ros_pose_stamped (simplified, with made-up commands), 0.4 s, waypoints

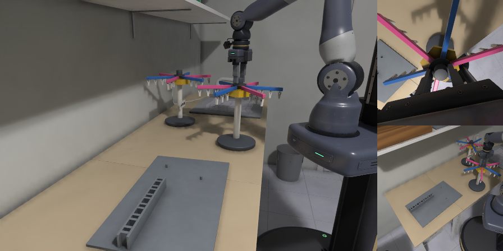R 258 -305 1025, -1 0 -100, -84 -55 1, 40. Base. Camera 745 665 1178, -26 -91 -31, -96 27 0
pose: {position: {x: 0.2583, y: -0.3054, z: 1.0249}, orientation: {x: 0.880, y: -0.475, z: -0.004, w: 0.001}}
gripper: {position: 0.0398}
base: {forward: 0.0000, left: 0.0000, turn_left: 0.000}

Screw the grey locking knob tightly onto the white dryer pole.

pose: {position: {x: 0.2582, y: -0.3057, z: 1.0247}, orientation: {x: 0.999, y: -0.048, z: -0.004, w: 0.000}}
base: {forward: 0.0001, left: 0.0001, turn_left: 0.000}
